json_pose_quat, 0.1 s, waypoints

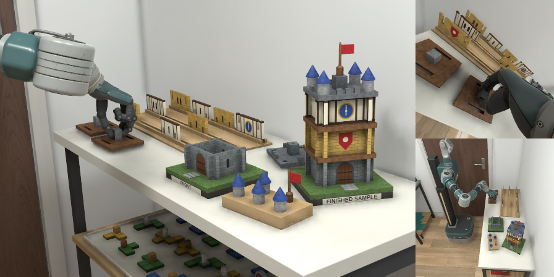R 508 -114 34, 0 0 -100, 100 -1 0, 14, tips 15 31 124, 24 60 125, 6 61 125, -10 40 62, -21 39 57. Base. Camera -111 -1461 438, 53 80 -28, 83 -56 -4
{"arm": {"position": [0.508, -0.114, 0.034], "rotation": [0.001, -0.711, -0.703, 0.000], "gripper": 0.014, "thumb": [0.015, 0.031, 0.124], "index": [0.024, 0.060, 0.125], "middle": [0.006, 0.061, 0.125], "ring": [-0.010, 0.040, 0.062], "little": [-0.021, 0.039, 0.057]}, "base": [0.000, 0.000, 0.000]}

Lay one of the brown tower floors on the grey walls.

{"arm": {"position": [0.517, -0.200, 0.075], "rotation": [0.001, -0.713, -0.701, -0.002], "gripper": 0.000, "thumb": [0.018, 0.056, 0.114], "index": [0.022, 0.048, 0.121], "middle": [0.005, 0.050, 0.120], "ring": [-0.010, 0.041, 0.057], "little": [-0.021, 0.040, 0.053]}}
